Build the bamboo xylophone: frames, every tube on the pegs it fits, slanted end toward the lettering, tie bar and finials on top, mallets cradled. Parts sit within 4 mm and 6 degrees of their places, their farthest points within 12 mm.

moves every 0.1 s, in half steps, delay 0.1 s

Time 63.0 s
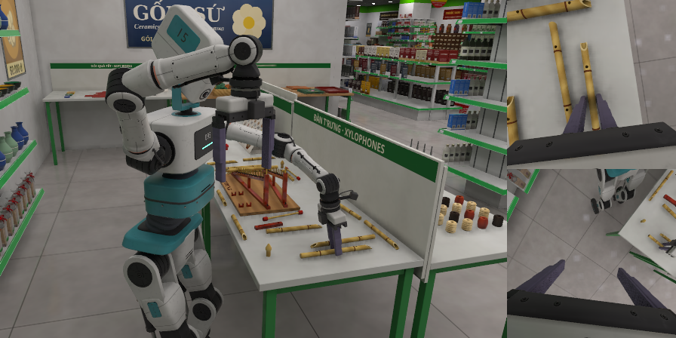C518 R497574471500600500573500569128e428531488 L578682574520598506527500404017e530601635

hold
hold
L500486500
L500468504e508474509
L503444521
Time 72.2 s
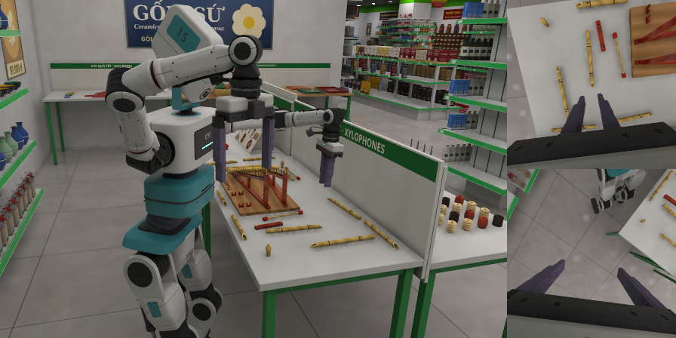C518 R497574471500600500573500569128e428531488 L575639617496600499469499595031e533587673

L548572412500500496500
L542586422500500496500
L537596437500500496500
L528600456
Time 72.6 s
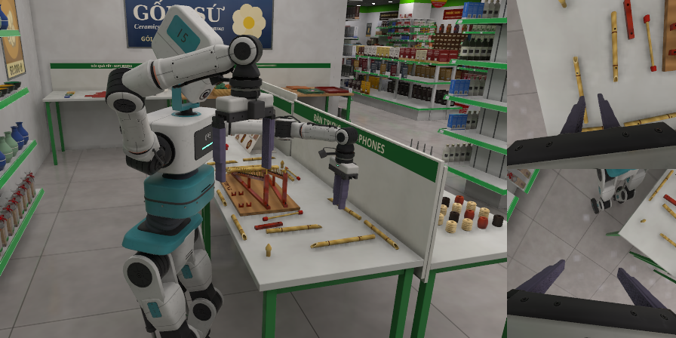C518 R497574471500600500573500569128e428531488 L585655598498600501469499595031e534592650

L517594474498500497500
L507572489
L503544498
L501520502
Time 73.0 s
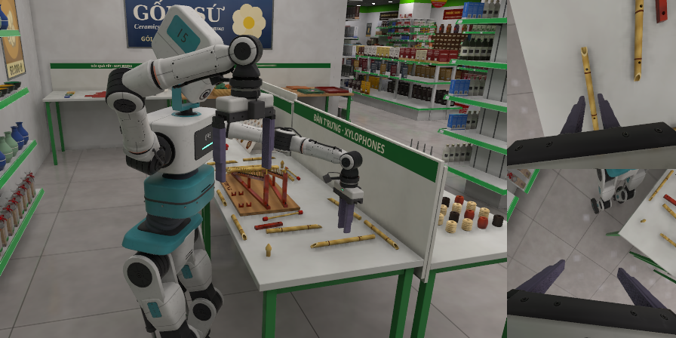C518 R497574471500600500572500569128e429531489 L588672593500600500469500595031e532599643

L500506500
hold
hold
L502510499
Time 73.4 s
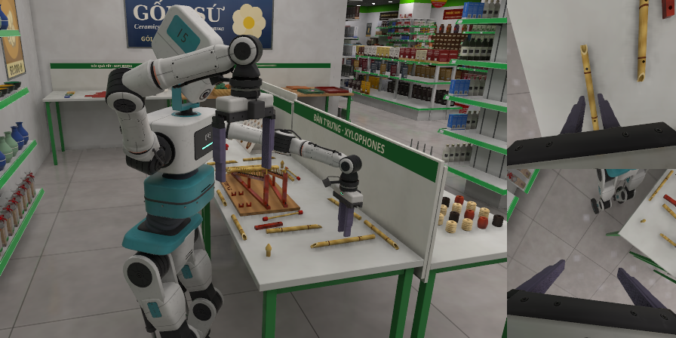C518 R497574471500600500573500569128e429531488 L588673593500600500469500595031e532600643

L502522499
L502532499
L502536499
L502532499
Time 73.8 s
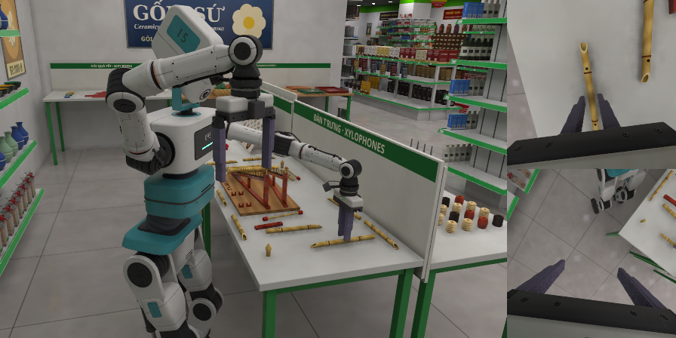C518 R497574471500600500573500569128e429531488 L589680593500600500469500595031e531603641

L500522500
L500510500
hold
hold
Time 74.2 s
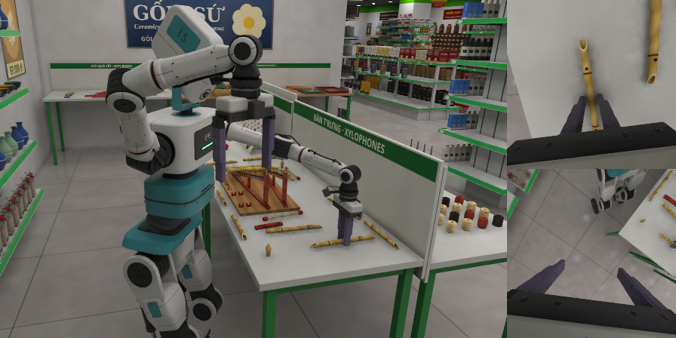C518 R497574471500600500573500569128e429531488 L589683593500600500469500595031e531604640

L501500502500500500469
hold
hold
hold
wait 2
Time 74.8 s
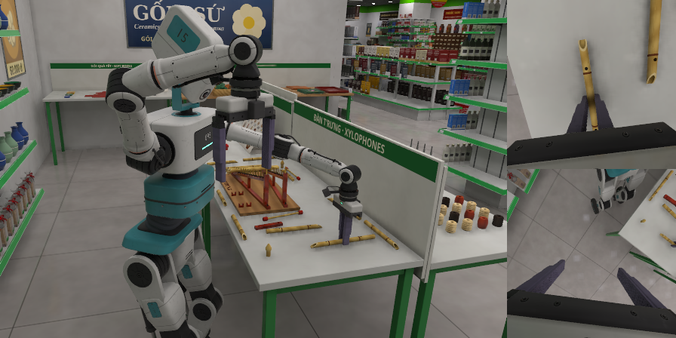C518 R497574471500600500573500569128e429531488 L589683593500600500469500595017e531604640

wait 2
L500486500
L500468500
L498440504e512466525
L493416511
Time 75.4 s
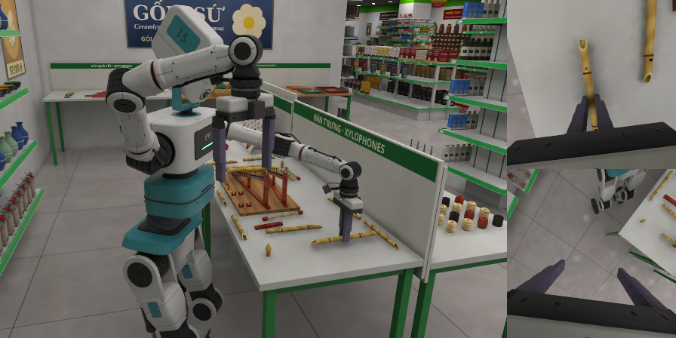C518 R497574471500600500573500569128e429531488 L589676593500600500469500595017e532600643

L484402528
L473398546
L465404562501502502500
L458414575
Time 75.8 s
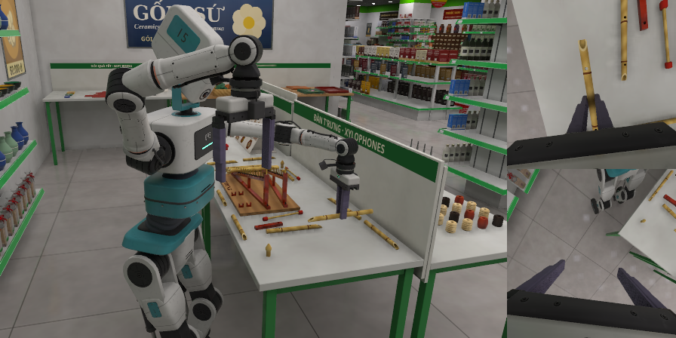C518 R497574471500600500573500569128e429531488 L583654603501600500469500595017e534592660

L452426584e490470601
L450436592
L446446597
L445452600
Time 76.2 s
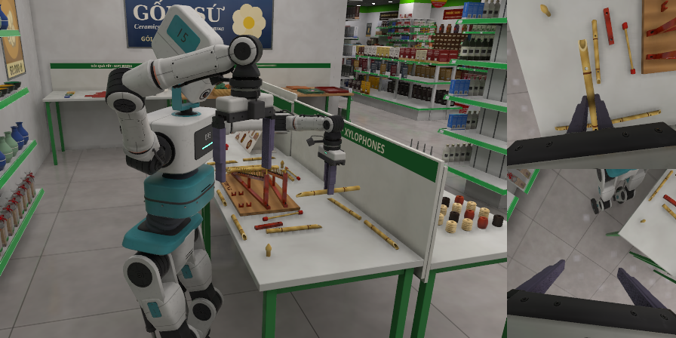C518 R497574471500600501573500569128e429531488 L573640622501600500470501595017e530587683

L443460601
L444466602499502503500
L443470605
L442474606
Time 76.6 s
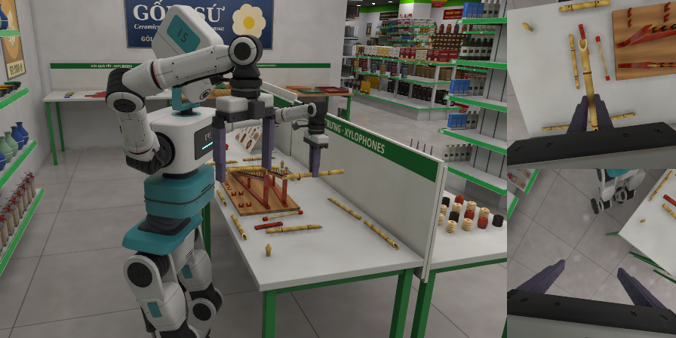C518 R497574471500600501573500569128e429531488 L561632645501600499470501595017e519586705

L441478604
L442480606
L442482606
L442486606501502502500
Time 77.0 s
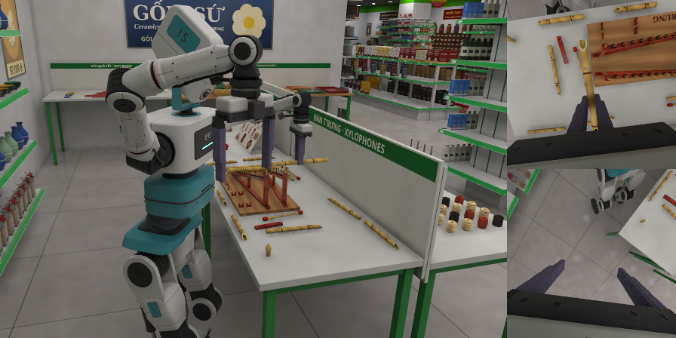C518 R497574471500600501573500569128e429531488 L548627668501600499470501595017e501585722

L441488609
L441490609
L442492606
L442496606e399502529
